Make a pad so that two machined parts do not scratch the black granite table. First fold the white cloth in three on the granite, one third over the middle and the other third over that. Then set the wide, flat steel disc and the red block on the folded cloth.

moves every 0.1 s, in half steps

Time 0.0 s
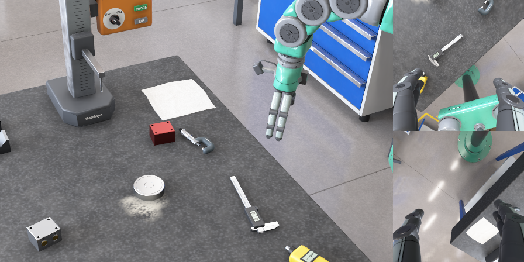C537 R584707668500600500464500407126t500425646i512574647m488574647e638628638 L556717555500600500536500593126t500575645i512426647m488426647e611637528

Lt500499500i500501500m500501500
R494504500500508500500t500506500i500494500m500494500 L498500506500508500500t500494500i500506500m500506500
R484508499500520500500t500512500i500489500m500489500 L495502511501520502500t500488500i500512500m500512500
R471514498500536500500t500511500i500489500m500489500 L492506521501536504500t500488500i500512500m500512500
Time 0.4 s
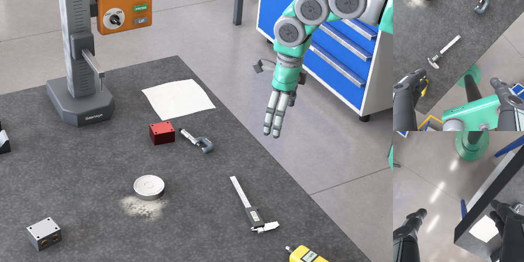C537 R581708668500600500455500411115t500434646i512565647m488565647e636628637 L555718557499600500545500589114t500566646i512435647m488435647e611637529

R461520499500550500500t500510499i500490499m500490499 L489510530502550507500t500490500i500511500m500511500
R454524499500560500500t500507500i500489500m500489500 L485512537502560507500t500493500i500511500m500511500
R449524497500564500500t500506500i500489500m500489500 L484512539500564506500t500495500i500511500m500511500
R449526497500564500500t500505500i500488500m500488500 L486512542500564508500t500495500i500511500m500511500
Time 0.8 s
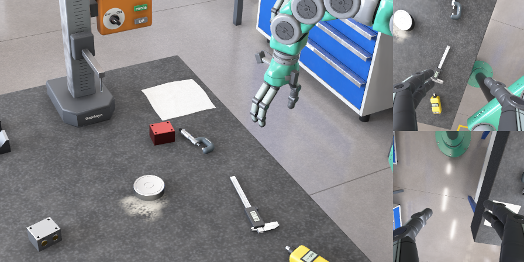C537 R571713668501600500420501440093t500443646i512553647m488553647e626631636 L552720565495600502580503560092t500557646i512448647m488448647e609639532

R448526499500564500500t500506500i500489500m500489500 L484514539500564508500t500494500i500511500m500511500
R448524499501564502500t500507500i500489500m500489500 L485516537498564508500t500493500i500511500m500511500
R448524499501566502500t500508500i500488500m500488500 L486516540497564510500t500492500i500511500m500511500
R449526497499566502500t500509500i500488500m500488500 L484514539497564510500t500491500i500505500m500505500
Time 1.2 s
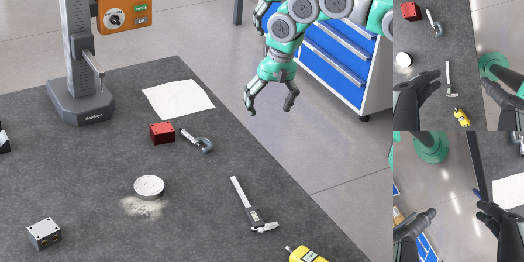C537 R560719668501600500401501484072t500451646i512539647m488539647e614636636 L548723574490599504598509516072t500549646i512460647m488460647e608642537

R449528497500564500500t500509500i500488500m500488500 L484514539497566510500t500491500i500505500m500505500
R448528499500564500500t500509500i500488500m500488500 L486516540495566509500t500491500
R448528499501566502500t500509500i500488500m500488500 L486516540495564511500t500496500i500501500m500501500
R449530497501566502500t500511500i500494500m500494500 L484518539495564511500t500496499i500507499m500507499
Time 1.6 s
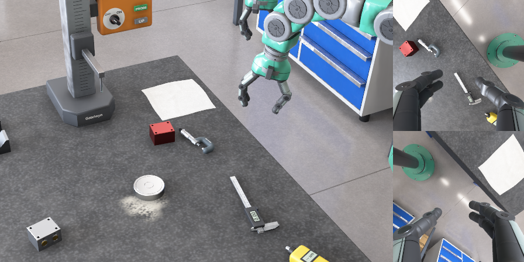C537 R549725667501600500405501532047t500461646i512526647m488526647e603642637 L545727582486599506593516468060t500541646i512463647m488463647e606645542

R451530498499566502500t500512500i500494500m500494500 L484518539492564512500i500501500m500501500
R451530498499566502500t500512500 L485520537492564512500t500495499i500504499m500504499
R452530499500566500500t500503500i500498500m500498500 L488520534492564512500t500498500i500498500m500498500
R452532499502564501500t500507498i500493498m500493498 L488520534490564512500
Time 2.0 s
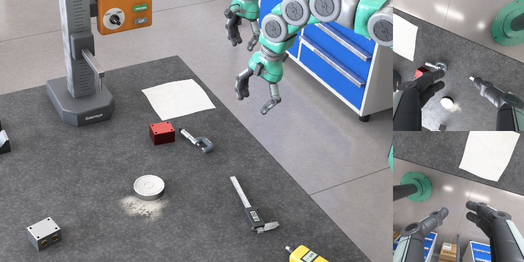C537 R538731667501600500432501573033t500472646i512522647m488522647e594649639 L542731590480598508566519428054t500537645i512466646m488466646e605648547

R454532499501564502500t500504500i500499500m500499500 L487520536490564512500
R454532499499566502500t500506499i500497499m500497499 L486522533490562512500
R454534499499566502500t500511497i500493498m500493498 L488522534488562513500
R455534497500566500500t500501500i500501500m500501500 L488522534487564515500
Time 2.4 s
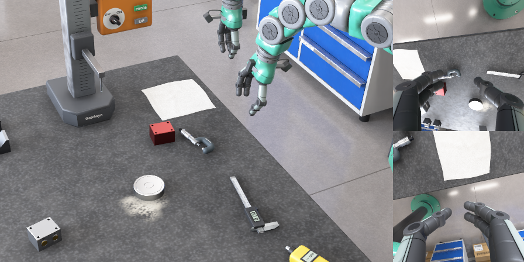C537 R529738667500600500469500595022t500479645i512518646m488518646e585656641 L539735597477597510530517406055t500537645i512465646m488465646e603652552

R455534497500564500500t500499501i500503501m500503501 L488522534487564515500
R455536497499564502500 L488522534486562513500
R455534497501566502500 L488524534485562514500
R454536499502566501500 L486526533485562514500
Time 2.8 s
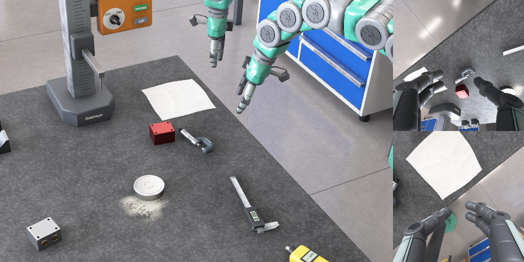C537 R518746666500600500523500597025t500478645i512520647m488520647e577664644 L536740605471595512476505403056t500537645i512465646m488465646e602656557

R456538500500566500500 L486526535483562514500
R454536499499566502500 L486526533483562516500
R455536497501566502500 L488524534483562516500
R455536497500564500500 L489522532483558516500
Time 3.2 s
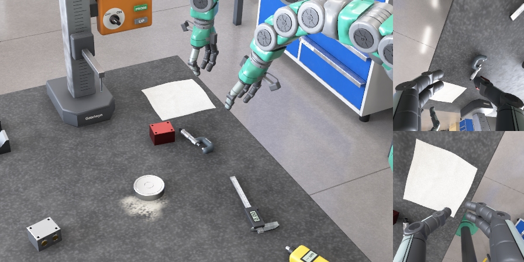C537 R508754665501600500566500575025t500478646i512520647m488520647e568674646 L533746613467593514436489424056t500537645i512465646m488465646e601661562

R456530500499562502500 L489522532483556516500
R465530500500552500500e472544511 L490520528486548513500
R475520499502536501500e480534505 L492516521489534509500
R485512500502522501500 L495510511492520506500
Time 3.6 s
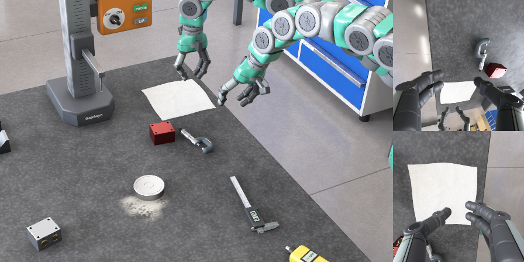C537 R501759665501600500587500549025t500478646i512520647m488520647e562684648 L530750618464592515417476449056t500537645i512465646m488465646e600665566

R494508500500512500500 L498504506497510503500
R496502499 L499500502499504502500
L500500500
R500498500499500502500
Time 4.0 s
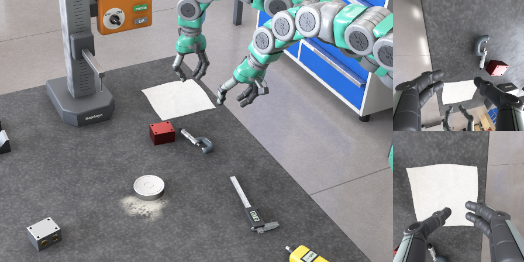C537 R501760665501600500589500546025t500478646i512520647m488520647e561685648 L530750618463592515416474452056t500537645i512465646m488465646e600665567

hold
R500500500
R500512500
R500528500
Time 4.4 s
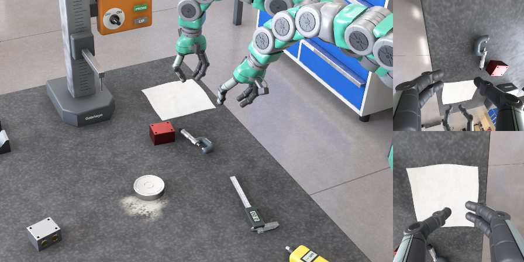C537 R501761665500600500589500546025t500478646i512520647m488520647e561685648 L530750618463592515416474452056t500537645i512465646m488465646e600665567

R500542500
R501552498
R500548500
R500536500
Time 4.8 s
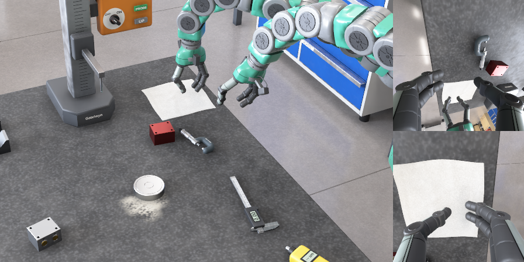C537 R501771665500600499589500546025t500478646i512520647m488520647e560688648 L530750618463592515416475452056t500537645i512465646m488465646e600665567

R500528500
R500522500
R511512505
R526504512500498500500
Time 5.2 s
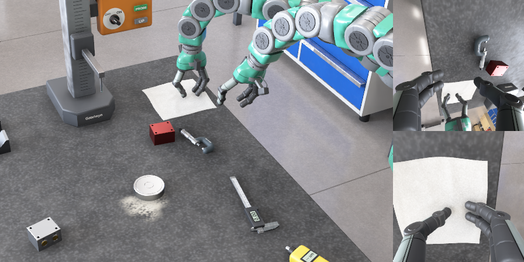C537 R502774666500600500589500546025t500478645i512520646m488520646e560689648 L530750618463592515416475452056t500537645i512465646m488465646e600665567

R536504519500496500500
R540504520500494500500i500502500m500502500
R536504519501494498500
R531504515501496498500i500503501m500503501
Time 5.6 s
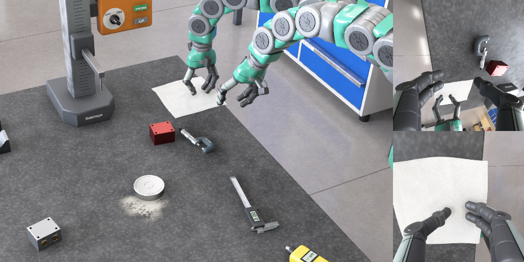C537 R510775670500600500587500549026t500478645i512520646m488520646e565684649 L530750618463592515416475452056t500537645i512465646m488465646e600665567

R520504510
R509504505500498500500
hold
hold
hold
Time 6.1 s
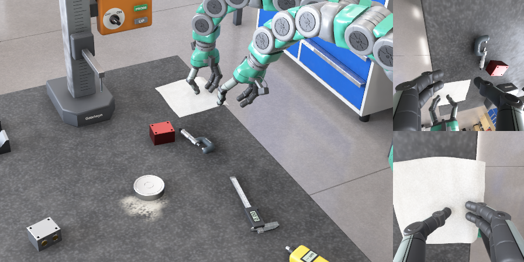C537 R512775671500600499587500550026t500478645i512520646m488520646e567682649 L530750618463592515416475452056t500537645i512465646m488465646e600665567

R500502500t500499500i500503501m500503501 L501502502
R499488502t500493500i500510501m500510501 L503510520497500503500
R501472504499500502500t500485500i500517501m500517501 L507518542495500509500
R503470518494502515500t500485500i500515500m500515500 L511526564493498517500
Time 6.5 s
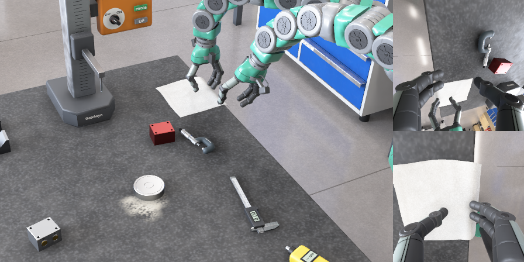C537 R512772671500600499587501550040t500472646i512528647m488528647e568681650 L531752623461591513417471452056t500537645i512465646m488465646e601668572

R507478533485502529500t500491500i500508499m500508499 L512530579492496521500
R513488550478504539500 L513536585492496521500
R511494553476504545500 L510538588489496522500
R513496556476504547500 L502538586489498522500
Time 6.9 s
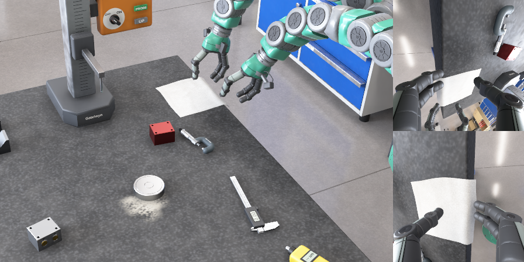C537 R513768681469594484582535545056t500463646i512536646m488536646e582674663 L533760643446584504425454453056t500537645i512465646m488465646e609679591

R513500554476504547500 L496540584491498522500
R512514545478504541500 L493540581492498521500e517590578
R513530533479502536500 L490542576492498521500e517598578
R506542521485500529500 L494554550491496522500e521592562
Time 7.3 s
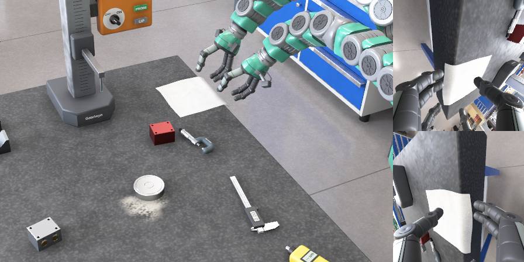C537 R515771689445579471570562536056t500463646i512536646m488536646e599682682 L531768657436577498432442455056t500537645i512465646m488464646e612699608

R502552507489500522500 L499566525491496524500e525580543
R491542495494500513500 L493558502492498521500
R479522488 L480536490
R473506486 L471518485499500504500
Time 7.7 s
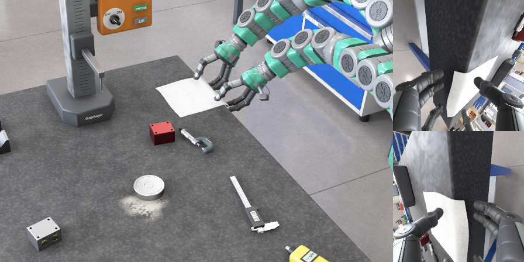C537 R512779688437571467563571532056t500463646i512536646m488536646e601692687 L528779659426567493442431457056t500537645i512464646m488464646e614712614

R476502489 L473506486499500502500
R485500494 L482502491
hold
hold
hold
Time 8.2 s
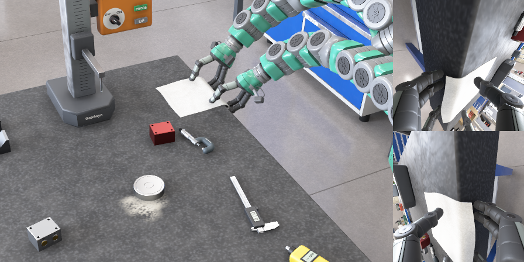C537 R510779687437571468563571533056t500463646i512536646m488536646e598693685 L525780658426567493442431457056t500537645i512464646m488464646e611713613

R501498502t500505500i500496500m500496500 L502498501t500496500i500504500m500504500
R503496503i500495500m500495500 L504496501t500495500i500505500m500505500
R503494503t500505500 L503496503t500495500
R504494501t500505500i500495500m500495500 L503496503t500495500i500505500m500505500
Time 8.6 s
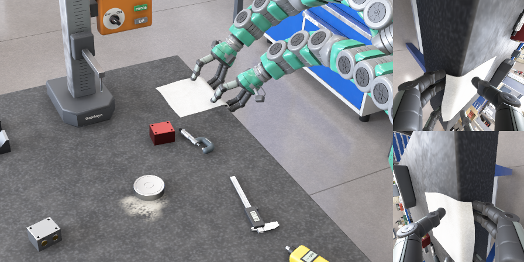C537 R510779688437571468563571533047t500468646i512532646m488532646e599692685 L525779658426567493442431457047t500533645i512469646m488469646e612713613

R504496501t500505500i500495500m500495500 L503496503t500495500i500505500m500505500
R503496503t500505500m500495500 L503494503t500495500i500505500m500505500
R503496503t500505500i500495500m500495500 L503496503t500495500i500505500m500505500
R503496503t500505500i500496500m500495500 L505496504t500495500i500505500m500505500
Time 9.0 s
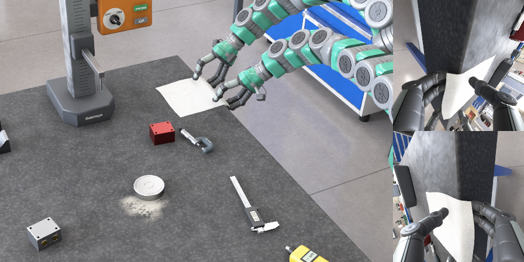C537 R511778688437571468563571533036t500474646i512527646m488526646e600691685 L526778658426567493442431457035t500527645i512474646m488474646e612712614

R504496501t500505500i500496500m500496500 L503496503t500495500i500505500m500505500
R504496501t500505500i500496500m500495500 L503494503t500495500i500505500m500505500
R504494501t500505500i500496500m500496500 L503496503t500495500i500505500m500505500
R503494503t500505500i500496500m500496500 L503496503t500495500i500505500m500505500
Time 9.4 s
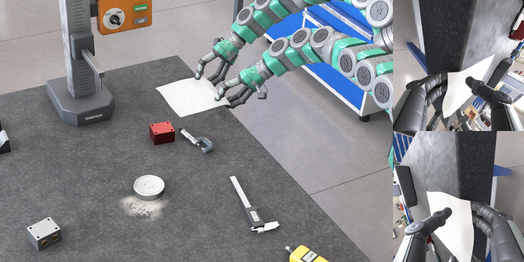C537 R512777688437571468563571533025t500480646i512522646m488521646e600691686 L527777659426567493442431457024t500521645i512480646m488480646e613712614

R503496503t500505500i500496500m500496500 L503496503t500495500i500505500m500505500
R504498501t500505500i500496500m500496500 L503494503t500495500i500505500m500505500
R504496501t500505500i500496500m500496500 L503494503t500495500i500505500m500505500
R504496501t500505500i500496500m500496500 L504496501t500495500i500505500m500505500
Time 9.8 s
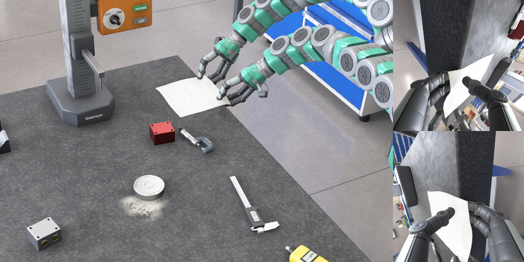C537 R512776689437571468563571533015t500486646i512518646m488517646e601690686 L528776660426567493442431457012t500515645i512486647m488486647e613711614

R504496501t500505500i500496500m500496500 L504496501t500495500i500505500m500505500
R504496501t500505500i500496500m500496500 L503496503t500495500i500505500m500505500
R503496503t500505500i500496500m500496500 L503496503t500495500i500505500m500505500
R503496503t500505500i500496500m500495500 L503496503t500495500i500505500m500505500
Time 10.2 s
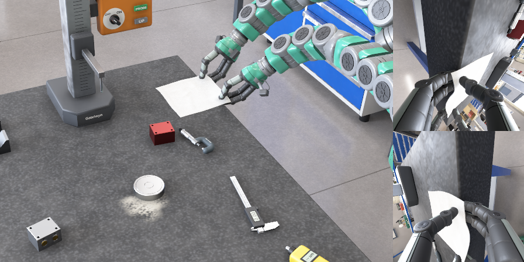C537 R513775689437571468563571533004t500492646i512513646m488512646e602689686 L528775660426567493442431457001t500509645i512491647m488491647e614711614

R504496501t500505500i500496500m500495500 L504496501t500495500i500505500m500505500
R504496501t500505500i500496500m500495500 L504496501t500495500i500505500m500505500
R500490500502500494500t500505500i500496500m500495500 L498492499502500494500t500495500i500505500m500505500
R494484498506500487500i500495500m500495500 L494486498506502487500t500494499i500506499m500506499
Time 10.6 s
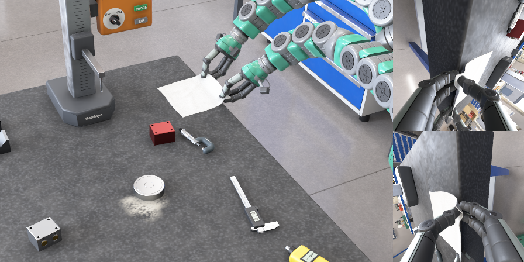C537 R513773689439573469565568533000t500496646i512509647m488508647e602687686 L528773661428569494440433457000t500507647i512494648m488494648e614710614

R489478495510500480500i500495500m500494500 L490478493510502480500t500490495i500509496m500509496
R486476492514500475500i500494500m500493499 L486474490512504474500t500481489i500516492m500516492
R483476493515500471500i500494500m500492499 L482476491514506473500t500474484i500522488m500521488
R483482493515500469500i500493499 L480478490517506472500i500521489m500520489
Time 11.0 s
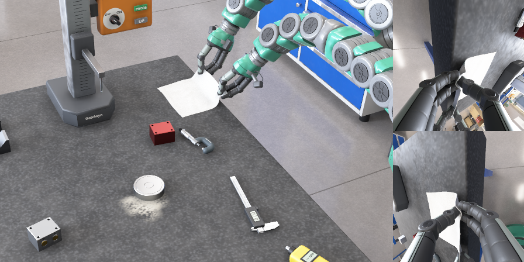C537 R511769688455586476576551539000t500494647i512507648m488506649e592679677 L526769659441581503427449453000t500505646i512495647m488496647e606703608

R481486492515500469500t500508496i500494497m500493497 L481482488519506472500
R479486492515500471500t500518491i500487494m500486493 L479486486519506472500m500519490
R480492490515500469500t500525485i500482490m500480489 L481492486520508475500
R481498492515500469500t500527483i500480489m500478488 L479496488523508478500
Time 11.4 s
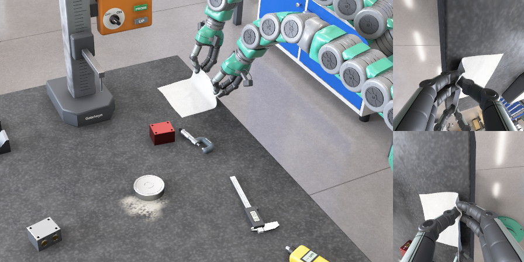C537 R507766686476596487586527544000t500496646i512505647m488505648e578678667 L522767657459589518417471452000t500505646i512495647m488497647e595699600

R481502492517500472500t500526484 L479498488523508478500
R481504492516500473500 L479504486523506480500
R481512494511500476500 L481508488519506485500
R479516494508500481500 L479512486514504489500
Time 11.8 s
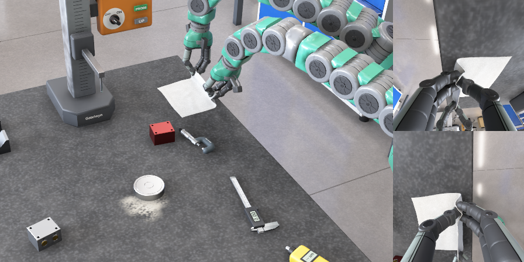C537 R504768684494600497589507546000t500496646i512505647m488505648e566686662 L518768655472590533412490453000t500505646i512495647m488497647e586699590

R481520492506500487500e463558498 L479516486510504493500
R483518495507500492500 L482516489508504494500
R490514499504500495500 L490510493
hold
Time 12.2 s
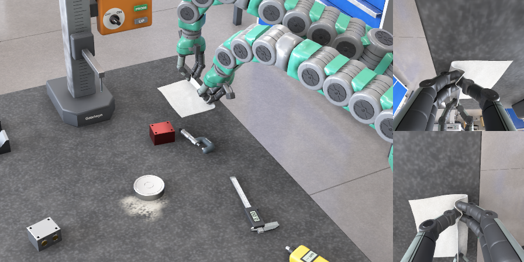C537 R501771683500600500589500546000t500497646i512505647m488505648e559696660 L515771653475589538411495454000t500505646i512495647m488497647e580702586

hold
L501502498
Rt500524485i500482490m500480489 Lt500477486i500520490m500518491
R499500504t500515491i500490494m500488493 L499502498t500489492i500508494m500507495
R498502501t500496497i500505498m500504497 L494504498502498501500t500513499i500486499m500484500
R492502498499500502500t500483499i500515500m500515499 L489504495501498502500t500529500i500476500m500469500
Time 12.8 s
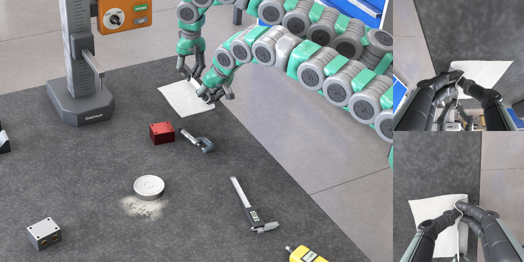C537 R501771682500600500589500546000t500495644i512506645m488506646e559697660 L514771653475589538411495454001t500509644i512491646m488491646e580703586

R488500497501500504500t500480500i500517501m500517500 L484502491501500502500t500530501i500475501m500469501
R485500494t500483501i500515501m500515501 L482500491501500502500t500524500i500477500m500478500
R486500492501500504500t500493500i500507500m500507500 L482502491501500502500t500511500i500487500
R484500491503500505500t500499500i500502500m500502500 L484498491503500503500t500504500
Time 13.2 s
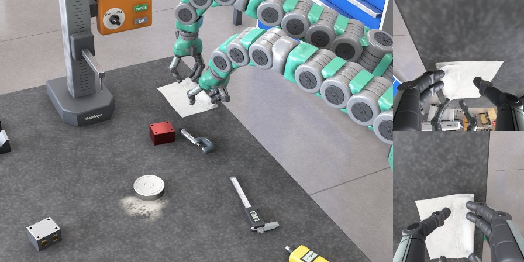C537 R497771681497600501589502546028t500477645i512522646m488522646e558697659 L511771651473588539411494454055t500537645i512466647m488464647e579703585

R486496492503500505500 L484490489503500505500m500499500
R486484492503500505500i500499500 L487472488503500505500
R488472492503500505500 L494456484501500504500e512468489
R498460485 L517452463493498504500e531442486
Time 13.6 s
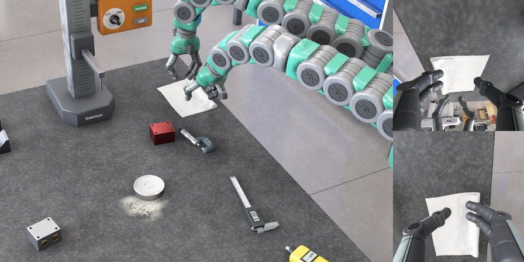C537 R495767679494600503589504546027t500478645i512521646m488521646e558695657 L509765648470587540412491454056t500537645i512464647m488464647e579699582

R511452476498500499500 L541458445484496504500
R527450464497500495500 L558462431478494504500
R537460459496500491500 L561462426476492505500
R533472466496500491500 L558464431476494505500
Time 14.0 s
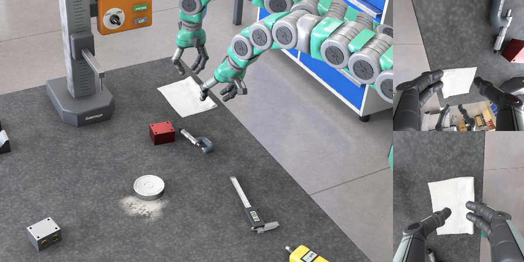C537 R501758671498600501589501546026t500478645i512521646m488521646e561685652 L520757633465590526415481452056t500537645i512464647m488464647e590680575

R521480479498500493500 L550470437479494502500
R509492490 L536480454483496501500
R503498497 L520486473489498501500
R499500502498500499500 L508498488
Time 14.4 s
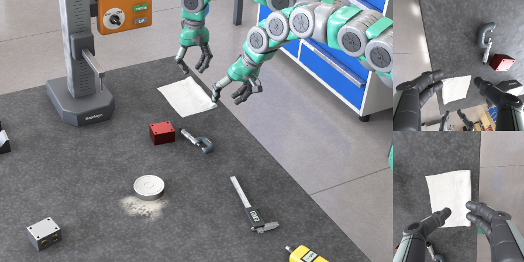C537 R503756669500600500589500546026t500478645i512521646m488521646e562682650 L527752624463591517416474452056t500537645i512464647m488464647e598670572

L504502495
hold
R500500500
hold
hold
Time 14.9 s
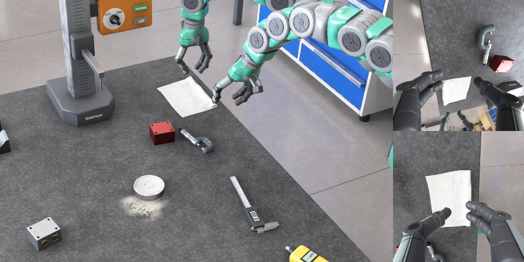C537 R503756669500600500589500546026t500478645i512521646m488521646e562683650 L527752624463592516416474452056t500537645i512464647m488464647e598670572

R506522495
R511544491
R516560488
R518566489
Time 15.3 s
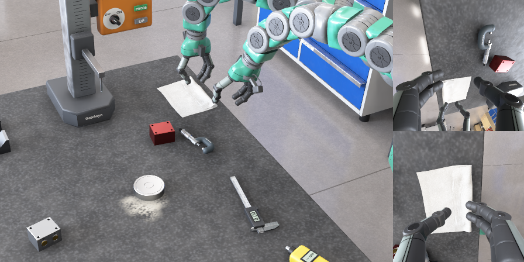C537 R504764668500600500589500546026t500478645i512521646m488521646e563683649 L527752624463592516416475452056t500537645i512464647m488464647e598670572

R515556490
R508536494
R501526496
R499522498
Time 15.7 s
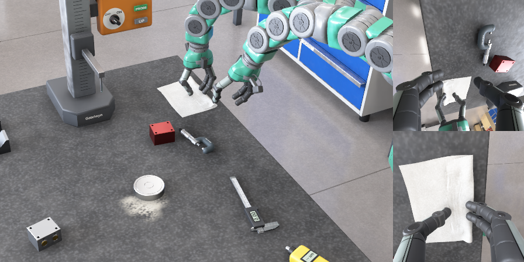C537 R506774666500600500589500546026t500478645i512521646m488521646e563684647 L527752624463592516416475452056t500537645i512464647m488464647e598670572

R501514498500488500500
R501506498500472500500
R498506499500456500500t500502500i500499500m500499500
R498506499500444500500t500505499i500497500m500497500
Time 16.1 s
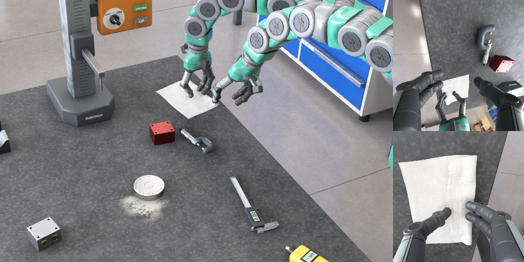C537 R506775666500600500575500566024t500479645i512520646m488520646e563685647 L527752624463592516416474452056t500537645i512464647m488464647e598670572

R499506498500438500500t500507498i500495499m500496499
R499504498500436500500e503510505
R498504499500434500500t500502500i500498500m500499500
R498504499500434500500t500499501
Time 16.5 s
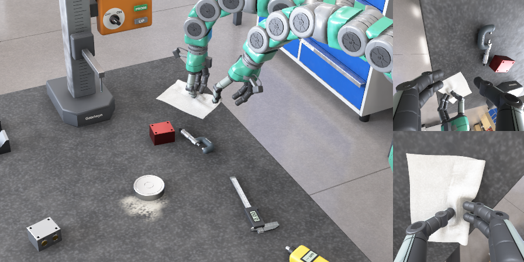C537 R506775666500600501537499593014t500485644i512516645m488516645e563686648 L527752624463592516416474452056t500537645i512464647m488464647e598670572

R495502496498434499500t500498501i500501501m500502501
R496502499498434499500
R498504499500434500500t500498501i500501501m500502501 L500500500
R498504499500434500500t500498501i500502501
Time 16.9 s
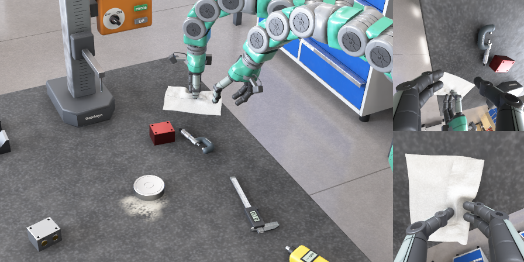C537 R505775666500600501489499599016t500483644i512516645m488516645e563688648 L527752624463592516416474452056t500537645i512464647m488464647e598670572

R496504499500434500500
R497504497498434499500t500498501m500502501e504516509
R497504497498434499500e505518512
R498504499500434500500e505518512
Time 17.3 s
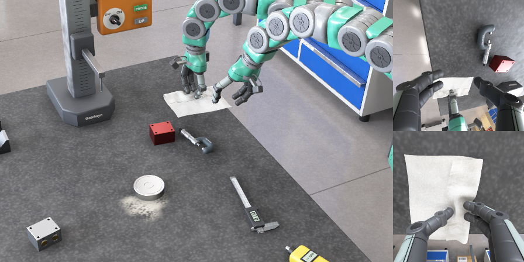C537 R504775665500600500450500586018t500482645i512517646m488517645e564690650 L527752624463592516416474452056t500537645i512464647m488464647e598670572

R499506498500436500500
R499506498498434499500i500501501
R497504497498434499500
R496504499500434500500
